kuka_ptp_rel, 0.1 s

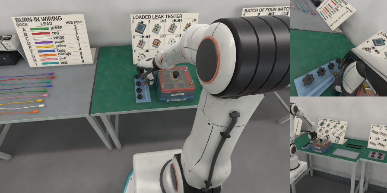R joints 0 10 124 48 25 -83, 590 88 35, 0 1 -100, 87 49 1, 10, tips 25 45 155, 25 89 157, 9 62 105, -14 57 94, -30 56 85. Torso joints 416. Base. Head -6 54. Camera 14 149 673, 59 -6 -81, -10 -99 0

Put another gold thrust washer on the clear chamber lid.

; hold
